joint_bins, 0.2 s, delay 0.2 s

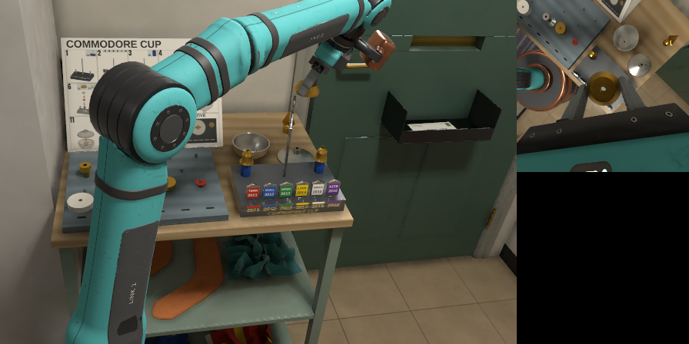R joints 39 7 81 23 100 72, 608 -339 1081, 14 39 -91, 94 -33 0, 54. Camera -502 -244 1590, 82 0 -57, 5 -100 8

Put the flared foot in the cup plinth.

128 128 128 128 128 128 101
